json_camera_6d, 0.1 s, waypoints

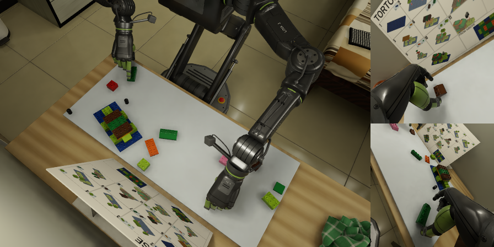R -216 -225 1031, -3 47 88, -8 88 -47, 56, tips 15 -2 124, 15 95 125, 6 44 74, -10 40 66, -22 39 59. L 90 229 808, -3 46 89, 53 -75 41, 32, tips 15 -14 124, 15 -79 125, 6 -44 74, -10 -40 66, -22 -39 59. Base. Camera 877, 3 -46 -89
{"right": {"position": [-0.216, -0.225, 1.031], "rotation": [0.997, 0.082, -0.007, -0.076, 0.879, -0.471], "gripper": 0.056, "thumb": [0.015, -0.002, 0.124], "index": [0.015, 0.095, 0.125], "middle": [0.006, 0.044, 0.074], "ring": [-0.010, 0.040, 0.066], "little": [-0.022, 0.039, 0.059]}, "left": {"position": [0.090, 0.229, 0.808], "rotation": [-0.848, -0.481, 0.222, 0.529, -0.746, 0.406], "gripper": 0.032, "thumb": [0.015, -0.014, 0.124], "index": [0.015, -0.079, 0.125], "middle": [0.006, -0.044, 0.074], "ring": [-0.010, -0.040, 0.066], "little": [-0.022, -0.039, 0.059]}, "base": [0.000, 0.000, 0.000]}

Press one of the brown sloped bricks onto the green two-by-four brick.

{"right": {"position": [-0.216, -0.225, 1.031], "rotation": [0.997, 0.082, -0.008, -0.076, 0.879, -0.472], "gripper": 0.056, "thumb": [0.015, -0.002, 0.124], "index": [0.014, 0.095, 0.125], "middle": [0.006, 0.044, 0.074], "ring": [-0.010, 0.040, 0.066], "little": [-0.021, 0.039, 0.059]}, "left": {"position": [0.087, 0.239, 0.825], "rotation": [-0.848, -0.481, 0.224, 0.530, -0.745, 0.405], "gripper": 0.023, "thumb": [0.015, -0.020, 0.124], "index": [0.015, -0.074, 0.125], "middle": [0.006, -0.044, 0.074], "ring": [-0.010, -0.040, 0.065], "little": [-0.021, -0.039, 0.059]}, "base": [0.000, 0.000, 0.000]}
